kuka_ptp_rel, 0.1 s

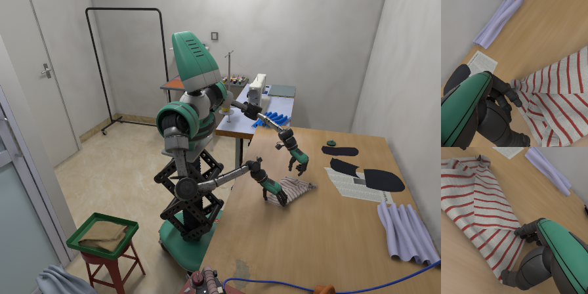R joints 29 39 -45 111 18 -71 46, 494 -134 816, 2 1 -100, 100 8 2, 72, tips 15 16 124, 21 102 125, 4 104 126, -13 102 122, -27 98 106. L joints 61 33 -67 88 43 -57 33, 590 76 858, 2 -2 -100, -93 36 -2, 32, tips 10 2 124, 21 -57 125, 5 -33 99, -9 -30 97, -20 -35 92. Torso joints 274. Base. Camera 616 -1192 1731, -30 81 -51, 94 34 -1

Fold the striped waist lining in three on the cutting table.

R: GRIP(73.4)
L: PTP_REL {A1 -0.33, A2 -0.03, A3 0.02, A4 0.10, A5 -0.96, A6 -0.22, A7 1.28}
L: GRIP(31.6)
L: SET_middle({middle_x -0.8, middle_y 0.2, middle_z -1.5})
L: SET_ring({ring_x -0.2, ring_y 0.4, ring_z -1.4})
L: SET_little({little_x -0.2, little_y 0.3, little_z -0.9})
